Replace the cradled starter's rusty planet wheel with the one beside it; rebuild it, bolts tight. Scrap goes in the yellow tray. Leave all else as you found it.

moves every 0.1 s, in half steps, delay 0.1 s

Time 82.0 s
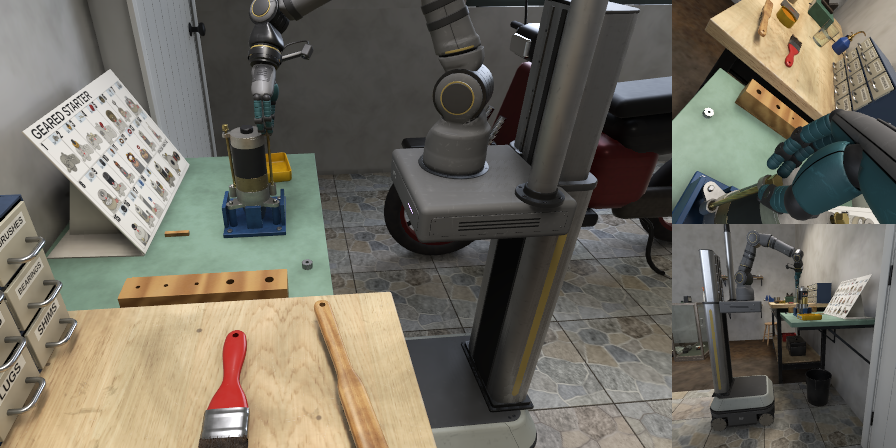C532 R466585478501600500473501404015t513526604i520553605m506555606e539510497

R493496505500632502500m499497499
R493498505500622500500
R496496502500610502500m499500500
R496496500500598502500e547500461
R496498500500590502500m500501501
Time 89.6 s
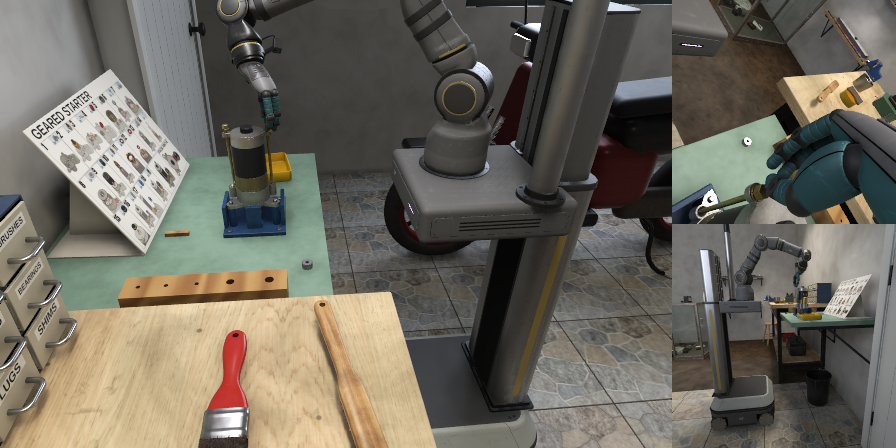C532 R466583476500600500534500406005t514535601i520553606m505553605e529516500

R494514515500640498500t498464501
R498502504500640500500t499510500
R502498500500634500500t500524500
R502498502500624502500t500527499
R500498502500614502500
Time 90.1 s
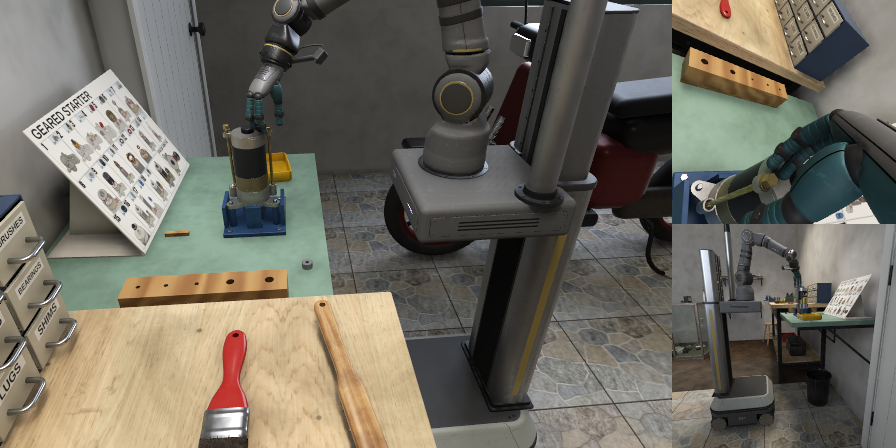C532 R465585478501600500432501427030t513510606i520553606m505553605e551506491

R498498502500602502500
R496498500500592502500e533502458
R496498500500588502500
R496498500500592500500
R498500500500596500500e500514419
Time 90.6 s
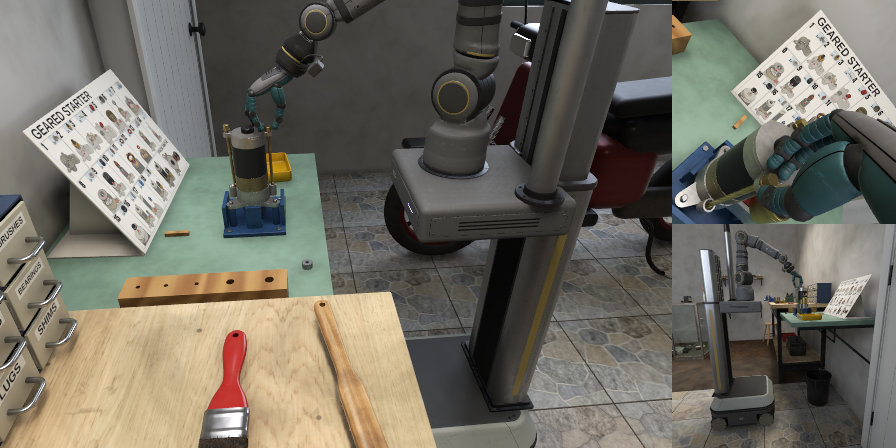C532 R465584478500600500400500499015t513525604i520553606m505552605e563505481

R496498502500604500500
R498500502500616500500e474546370
R498502502500630500500
R500506500500636500500
R498508500500638500500
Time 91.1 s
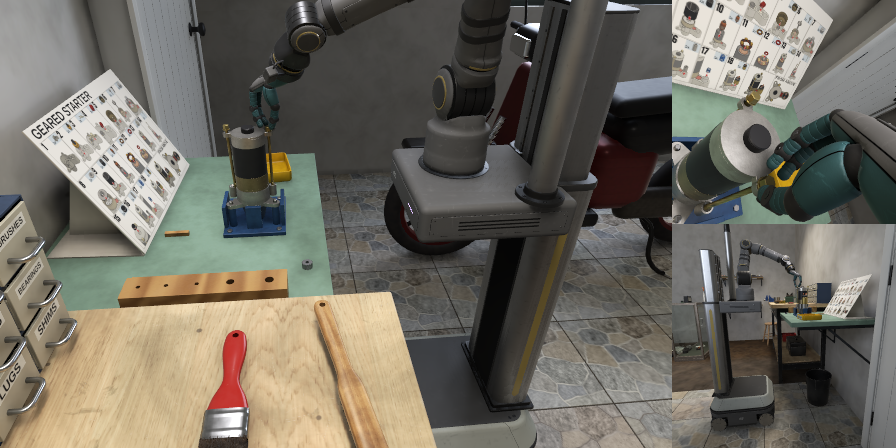C532 R465583478500600500434500575015t513525604i520553606m505552605e559513457

R498506502500638500500
R500504502500638500500e385580468
R500502502498638500500
R500498502498634500500
R500498504498620500500
